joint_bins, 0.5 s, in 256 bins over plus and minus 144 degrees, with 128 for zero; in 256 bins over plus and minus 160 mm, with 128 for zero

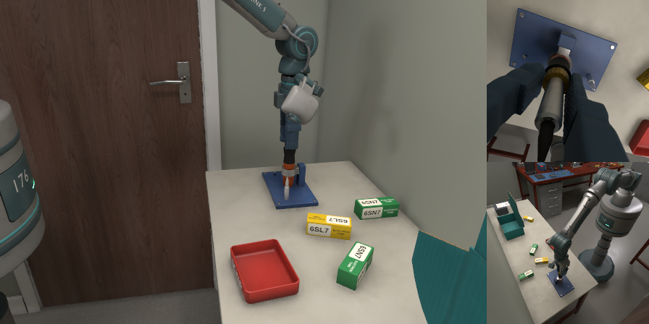R joints -9 70 56 0 54 -166, 746 119 142, 0 0 -100, -8 -100 0, 26. Torso joints 356. Camera 422 -656 478, 22 88 -42, 97 -25 -1

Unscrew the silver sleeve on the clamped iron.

128 127 130 128 127 149 104 128
